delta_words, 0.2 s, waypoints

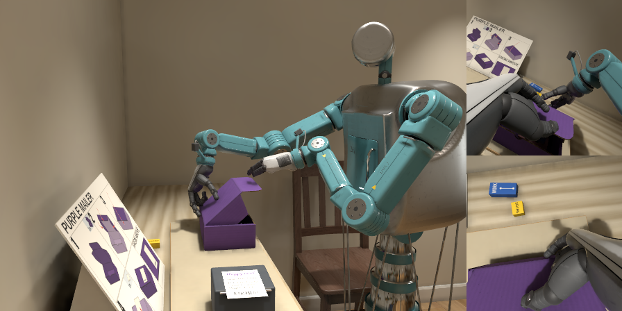R -87 345 1253, 41 68 -61, -65 69 32, 52, tips 15 1 124, 15 92 125, 7 44 74. L 68 244 1284, -62 47 63, 71 0 70, 10, tips 15 -29 124, 15 -65 125, 6 -44 74. Base. Camera 456, 0 15 99, 100 0 0

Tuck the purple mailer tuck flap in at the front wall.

R right 0 tipaway 0 close 1t499501500i500500499m500500500 L down 4 away 1 close 1t500500500i500500500m500500500 B500500500
